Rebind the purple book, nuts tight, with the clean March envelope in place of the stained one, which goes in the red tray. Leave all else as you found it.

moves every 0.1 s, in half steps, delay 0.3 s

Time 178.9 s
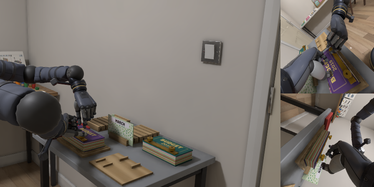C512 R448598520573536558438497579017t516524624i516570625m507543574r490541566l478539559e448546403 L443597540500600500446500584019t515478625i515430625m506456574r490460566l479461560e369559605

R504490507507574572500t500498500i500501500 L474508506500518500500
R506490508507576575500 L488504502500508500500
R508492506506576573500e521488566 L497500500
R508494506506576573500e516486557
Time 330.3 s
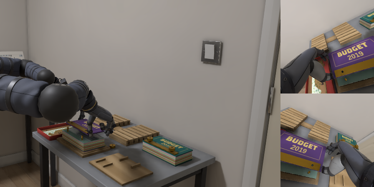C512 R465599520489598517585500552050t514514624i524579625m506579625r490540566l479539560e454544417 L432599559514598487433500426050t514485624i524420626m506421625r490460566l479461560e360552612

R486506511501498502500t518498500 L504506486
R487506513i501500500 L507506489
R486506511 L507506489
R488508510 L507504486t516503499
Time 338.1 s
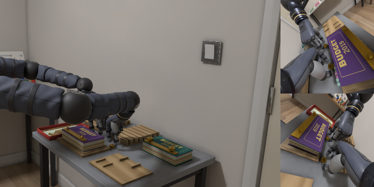C512 R477613533500600500447500585019t515523625i515570625m506544574r490540566l478539560e458554445 L457613556499600500426500567018t515476624i515430625m506457574r490460566l479461560e370554606

L500508500
Rt500502500i500497500
Rt501507498i501493498m500500499r500500499l501500499 Lt500496499i500504499m500500499r500500499l500500499
Rt501513496i501487496m500500497r500500497l501500497 Lt500490498i501510498m500500497r500500497l500500497
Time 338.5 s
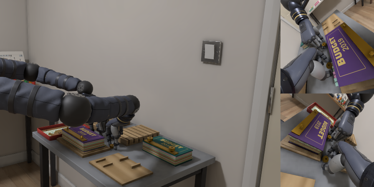C512 R478617533500600500447500585015t515526625i515568625m506544574r490540566l478539560e457556446 L457617556499600500426500567015t515474624i515432625m506457574r490460566l479461560e370556605

Rt500502500i500498500m500500501r500500501l501500500 Lt501485496i502516495l501500497
Rt500507498i501492498m500500499r500500499l500500499 Lt501485496i502516495m500500497r500500497
Rt501513496i502486496m500500497r500501498l500501498 Lt501484495m500500497r500500497l501499497
Rt501516495i502484495m500500497r500500497l500500497 L499498498t501486496i502514496m500500497
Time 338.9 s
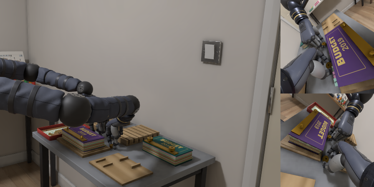C512 R478617533500600500447500585009t515530624i515564625m506544573r490540565l479539558e457556446 L457617556499600500426500567009t515471624i515435625m506457573r490460565l478461559e370556605

R500496500m500500497r500500497l501500497 L499496498t501488497i502512497m500500497r500500497l500500498
R500488500m500500497r500500497l501501498 L500484500t501490497i502510497m500500497r500500497l500500498
R500476500m500500497l501501498 L500462500t500493498i501507498m500500497l500500498
R499460498t501513496i502487496m500500497r500501497l500500498 L500438500t500495499i500505499m500500497r500499498l500499498e499464508
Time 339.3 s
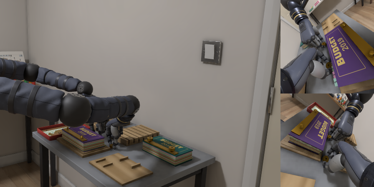C512 R478617533500600500447500585008t515531624i515563625m506544570r490540562l479539556e457556446 L457617556499600500426500567008t515470624i515437625m506457569r490460561l479460555e370556605

R497440500t501512497i502488497m500500497l500500498e506466492 L500414500t500496499i500504499m500499498e498452510
R497428500t501511497i502489497m500500497r500501497l500500498 L492410496500492500500t500497499i500503499m500499500r499498500l500499500e495446512
R496424498500498500500t501510497i502490497m500500497 L480426491500476500500m500500502r499499501l500500502e481450518
R486434493500494500500t501507499i501492498m500501498l500501499 L467454486500458500500t500498500i500502500m500500503r500500502
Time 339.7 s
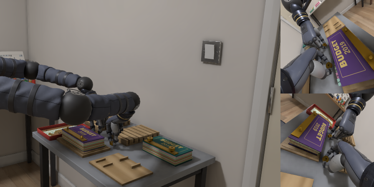C512 R477610533500600500447500585008t515530624i515563625m506544566r490541559l479540553e458552445 L457607556500600500426500567009t515470624i515436625m506456565r491459558l479459553e369549607

R470454486500488500500t501505499i501494498r499501499 L459478482500446500500t500495499i501505499m500500503r500501502l500501502e477470519
R455474480500482500500t500504499i500496499m500501501r499501500l500501500 L452496477501438502500t501490498i502510497m500500501r500500501
R444486473500476500500t500503499i500497499m500500502r500501501l500500501 L448500475501432502500t501490497i502511496m500500498r500499498l500500499
R435494468500470500500m500499503r500500502l500500502 L447498474500426500500t501493498i501508498m500500497l501499498
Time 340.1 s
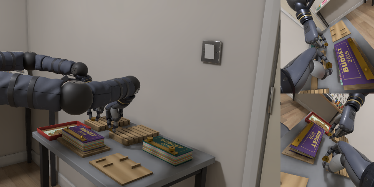C512 R475596532500600500444500583009t515530624i516563625m506544563r490541557l479541551e459546442 L453594554500600500413500549010t515471624i515435626m507456567r490459560l478459554e365540611

R428502466498468501500t501505499i501495499e497496471 L447500474500424500500i500506499r500499497
R429502468498470501500t501509498i501491498m500500501e497498474 L447500474500426500500t501489497i501510497m500499498l500499498
R436500470500472500500t502514496i502487496m500501499r500500499l500500499e497502477 L448500475500428500500t501486496i502514496
R446502475500476500500m500501498r500501498e497506484 L452502477500434500500t500490498i502511497r500499499
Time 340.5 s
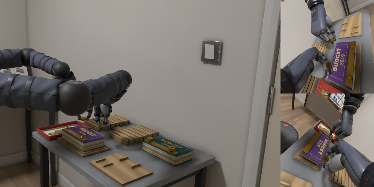C512 R463593526500600500430500571010t515529624i515564625m507544565r490542558l478541553e459545436 L441593548500600500400500500009t515470624i515436625m507456565r490458558l479459553e366538610

R463506484500484500500t501510497i502489497l500501498e499500493 L466508484501454502500t500492498i501508498m500500499l500500499
R481510492498492501500t500508498i501491498m500500498e499506496 L480512491500472503500t500494499i501506499
R493506498i501492498r500501499e500502500 Lt500495499i501504499m500500501r500501500l501500500
Rt500507498i501493498 Lt500497499i501504499m500501502r500501502l501501502
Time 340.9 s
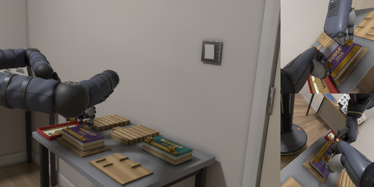C512 R451593521501600500418500558009t515530624i515563625m507545565r490542558l478541552e458546433 L432593544501600500410501457009t516470624i515436625m507455564r490457557l478458552e372538605

Rt500505499i501494498m500500501 Lt500498499i500503499m500501503r500501503l501501503
Rt500504500i500496499m500500502r500499501l501499501 L499500498m500501504r500501503
R500502500t500503500i500497500m500499504r500498503l501499502 L499502498t500498500i500502500m500500504r500501503l500501503
R501510502t501506499i501495499l501499503 L496512501t500494499i501505499
